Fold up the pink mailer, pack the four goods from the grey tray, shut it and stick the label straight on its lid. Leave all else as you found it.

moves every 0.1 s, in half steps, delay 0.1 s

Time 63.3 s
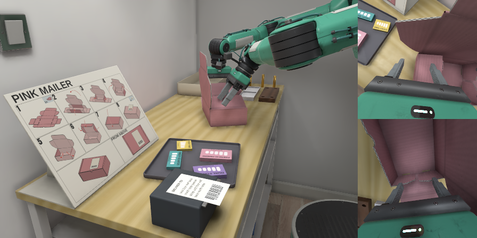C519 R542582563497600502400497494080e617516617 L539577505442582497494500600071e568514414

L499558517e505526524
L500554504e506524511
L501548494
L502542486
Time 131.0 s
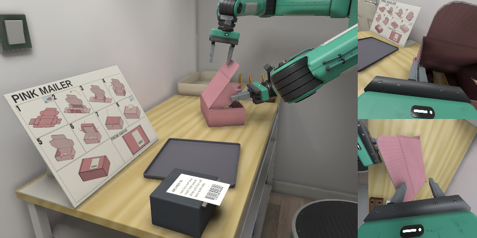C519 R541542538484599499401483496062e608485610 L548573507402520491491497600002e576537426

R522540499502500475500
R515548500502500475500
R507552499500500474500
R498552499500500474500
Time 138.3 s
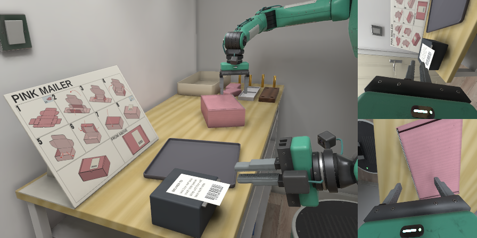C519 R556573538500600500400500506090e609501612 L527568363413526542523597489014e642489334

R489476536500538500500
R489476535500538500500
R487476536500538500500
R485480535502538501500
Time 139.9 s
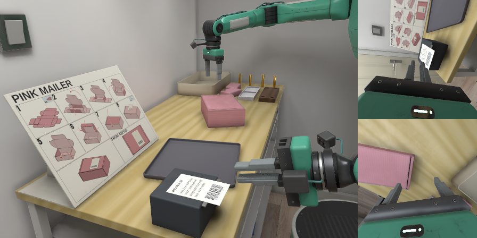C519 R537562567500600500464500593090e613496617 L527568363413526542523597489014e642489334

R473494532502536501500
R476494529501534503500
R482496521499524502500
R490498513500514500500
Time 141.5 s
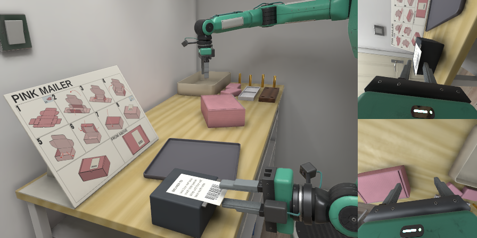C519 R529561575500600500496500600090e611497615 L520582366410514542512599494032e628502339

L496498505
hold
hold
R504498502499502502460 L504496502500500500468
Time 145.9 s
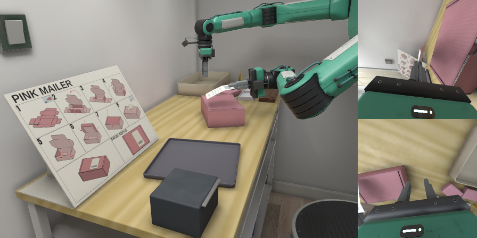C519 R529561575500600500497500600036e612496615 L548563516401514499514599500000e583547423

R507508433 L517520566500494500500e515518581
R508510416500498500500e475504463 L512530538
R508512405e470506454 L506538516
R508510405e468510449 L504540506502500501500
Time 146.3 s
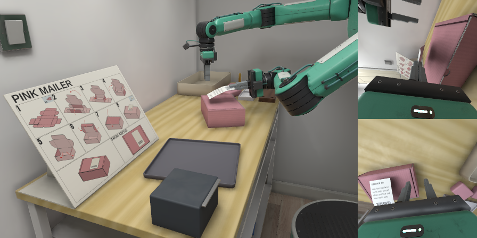C519 R530564560500600500496500600036e608497610 L551569529401514495514599500000e586551441

R509514410e473512451 L504538502
R508512416 L504534500
R506508435500498500500 L503520499
R505504454 L503506499
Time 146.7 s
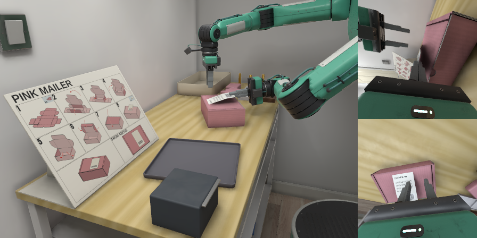C519 R531567542500600500496500600036e602499601 L552576530401513495513599501000e589554442

R503502477
hold
hold
hold
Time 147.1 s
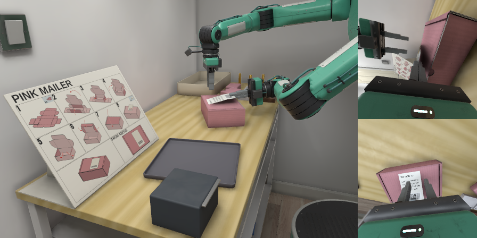C519 R531567538500600500495500600036e601500597 L552577530401513495513599501000e589555442

hold
L502498496
R502498496 L501498494
hold
hold
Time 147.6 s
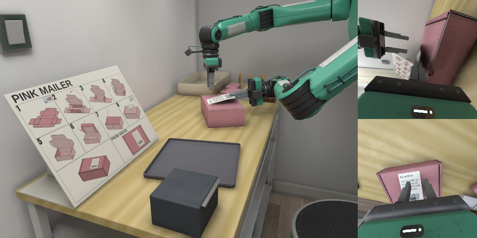C519 R531567538500600500495500600036e601500597 L552577529401513495513599501000e589555442

hold
R509522475 L502498505500498500500
R515544456 L505498509500496500500
R513552464 L504500506500496500500
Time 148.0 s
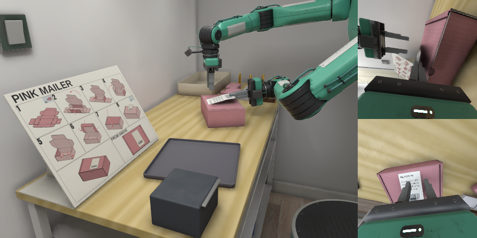C519 R531569536500600500495500600036e600501596 L552577530401513495513599501000e589555442

R506542487 L502498501
R503532499e498514490
R502522501
R500516500
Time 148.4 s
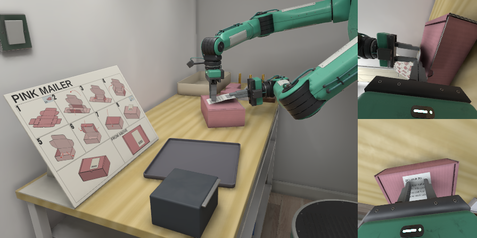C519 R533579532500600500495500600036e600506593 L552577531401514493514599501000e589555444

R501514498
R501512498
hold
hold
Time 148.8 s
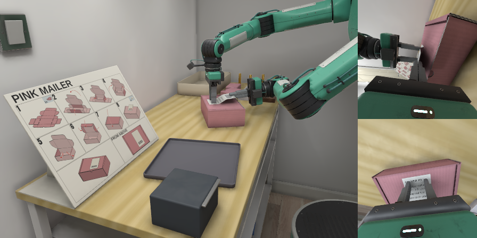C519 R533580532500600500495500600036e599507592 L552577531401514493514599501000e589555444

L501500498
hold
L501498498
hold
L501498498
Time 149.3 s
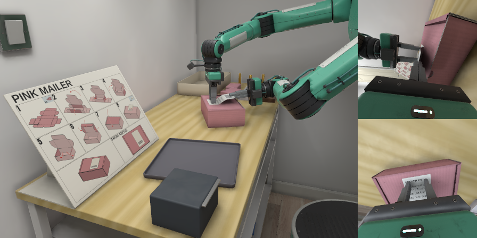C519 R533581532500600500495500600036e600507592 L552577531401514493514599501000e589555444

hold
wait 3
L501500498500500500513
hold
hold
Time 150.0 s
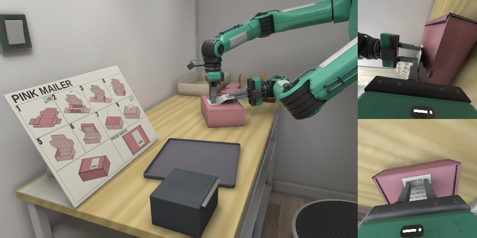C519 R533581532500600500495500600036e599507592 L552577531401514493514599501013e589555444

hold
L512496498
L531492498
R503510499 L549488497500502500500e526528496
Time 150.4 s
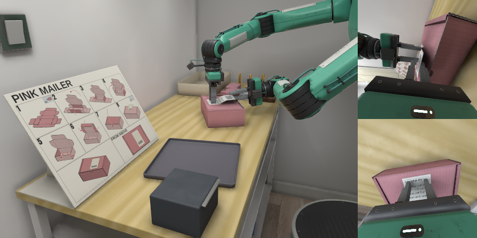C519 R533581532500600500495500600036e600507592 L552577531401514493514599501013e590555444

L560486498e546548489
L551486478502502501500e551552472
L535484454502502501500e546546448
R504500500 L518482427e547542422
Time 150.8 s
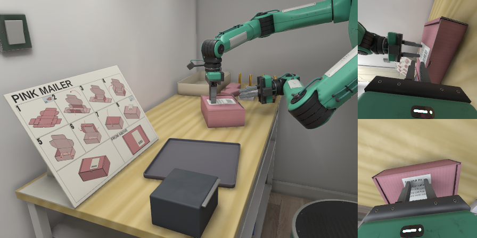C519 R533581532500600500495500600036e600507592 L563575529401514495514599501013e597564441

R507484499 L506480411e553542408
R524474500 L498478403e558536401
R549476502 L497476401e541514400
R555496504 L499478402e516492402
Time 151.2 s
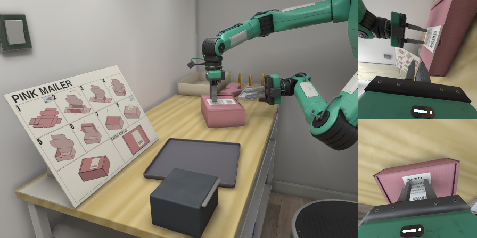C519 R534578531500600500495500600036e600506594 L565571512401515495515599501013e609572423

R536518503 L499480406e504478406
R513528499500500500500 L498484419e502478420
R503524499 L496488439
R502518501 L500492465
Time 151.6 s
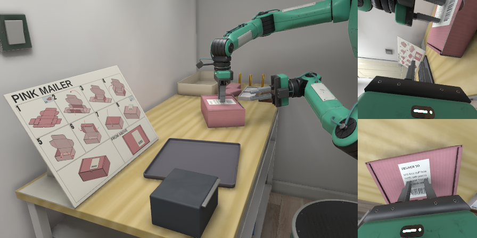C519 R542580532500600500495500600036e603507599 L564567492401514495514599501013e611569403

L501496487
R506504502
R508484501
R525472502
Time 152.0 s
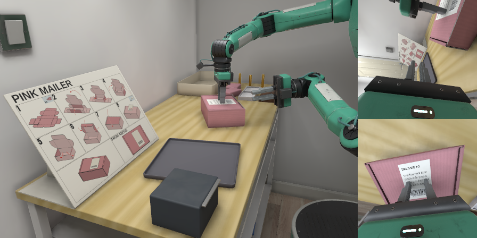C519 R542581532499600500495500600036e603507599 L564566488401514495514599501013e612568398

R551474503
R555494504
R535516504
R515528500
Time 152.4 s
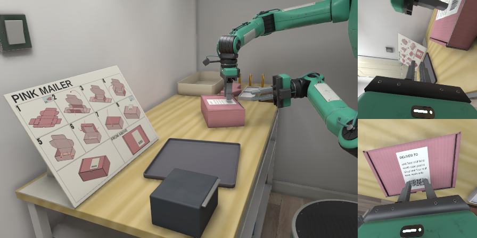C519 R550577532499600500495500600036e605506604 L564566488401514495514599501013e612568398

R504528500e497508492
R501518498e497506492
R502514501e500510496
Re500512496
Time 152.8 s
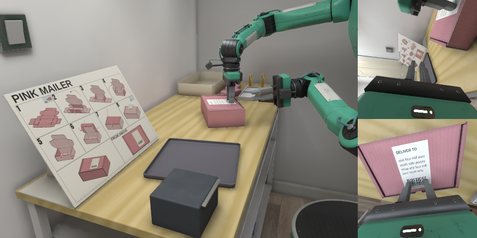C519 R552581532499600500495500600036e606507604 L564566488401514495514599501013e612568399

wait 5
L500500500
hold
hold
hold
R502490501501500498524 L498490488500500500540
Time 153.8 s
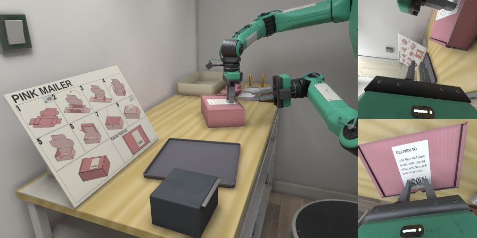C519 R552581532499600500495500600036e606507604 L564566488401514495514599501013e612568399

R502464505 L496480474500500500540
R500432524e506458522 L494470458500500500540
R505418550e517450540 L495464450500500500524
R505426574 L498470460
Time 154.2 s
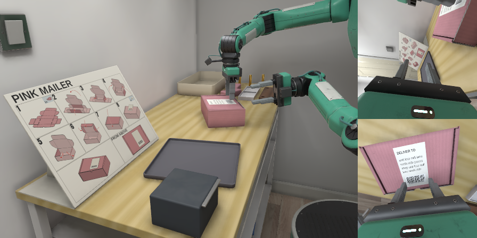C519 R551575535500600500495500600060e606503607 L563563483401514495514599501054e611566394

R504444591 L498480475
R502452601 L498490488
R502454601
R503454597e546474550
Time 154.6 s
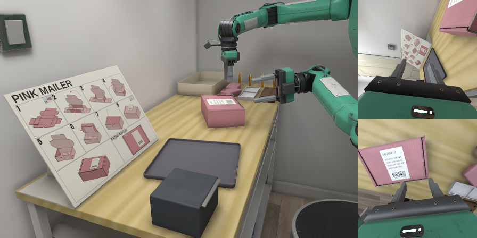C519 R552561553500600500495500600060e615496619 L562558477401514495514599501060e611562387

R504456591e541476542
R503464573e534484532
R504474552e522486520
R502486525e509492508
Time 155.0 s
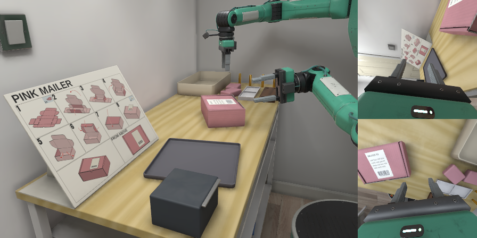C519 R552552572500600500495500600060e624491629 L562558477401514495514599501060e612562387

R501494507
hold
hold
hold
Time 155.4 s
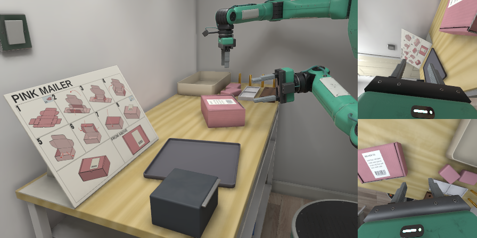C519 R552551575500600500495500600060e626490631 L562558477401514495514599501060e611562387

hold
L503500499
hold
hold
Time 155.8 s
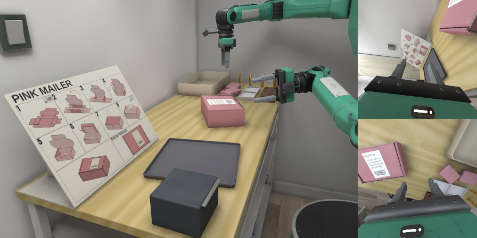C519 R553551575500600500495500600060e626490631 L562558477401514495514599501060e611562387

hold
hold
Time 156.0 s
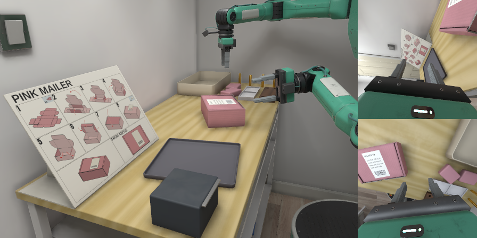C519 R553551575500600500495500600060e626490631 L562558477401514495514599501060e611562387

hold
hold
hold
L503498499
done
